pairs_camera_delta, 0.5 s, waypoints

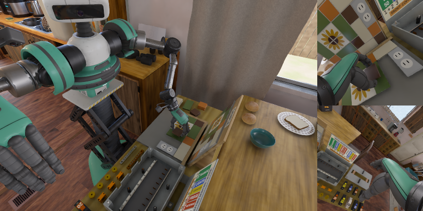R -223 90 295, -2 76 65, 85 36 -39, 96, tips 15 -12 123, 21 106 124, 4 106 125, -13 107 122, -28 104 102. L 109 144 910, -6 79 61, -81 -39 43, 47, tips 15 -15 124, 24 -77 126, 7 -77 125, -10 -41 57, -22 -42 51. Base. Camera 1556, 2 -75 -66

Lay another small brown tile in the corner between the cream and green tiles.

R: position x=+0 y=+0 z=+0 | L: position x=-34 y=+37 z=-34 rotation rx=-1.0 ry=-2.8 rz=-1.3 grip=-15 thumb thumb_x=+1 thumb_y=-13 thumb_z=-1 index index_x=-1 index_y=+6 index_z=-1 middle middle_x=+0 middle_y=+6 middle_z=-1 ring ring_x=+0 ring_y=-2 ring_z=-1 little little_x=+0 little_y=+0 little_z=+0 | base forward=+0 left=+0 turn_left=+0.0
